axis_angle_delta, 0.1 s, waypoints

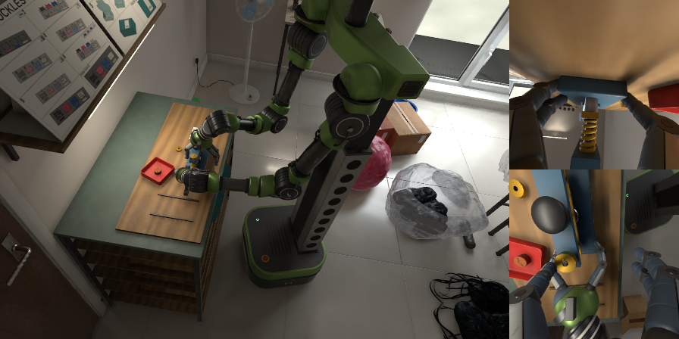R 506 -23 1012, -1 0 -100, -96 29 1, 111, tips 0 -65 146, 12 64 147, -12 63 147. L 548 -28 915, -22 -69 -69, 96 -29 -2, 80, tips 0 47 145, 12 -53 146, -12 -46 146. Base. Camera 558 919 2082, -19 -62 -76, -98 17 11

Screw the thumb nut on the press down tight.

right position: 0.3 -1.0 0.0; rotation: 0.26 -0.30 0.92 0.3; gripper: 11.1; thumb: 0.0 0.1 0.1; index: 0.0 0.0 0.0; middle: 0.0 -0.1 0.0
left position: -0.1 0.0 -0.4; rotation: 0.04 -0.89 -0.46 1.0; gripper: 6.5; thumb: 0.0 -4.3 -1.1; index: 0.0 4.0 -0.6; middle: 0.0 3.0 -0.4
base: 0.0 0.0 0.0
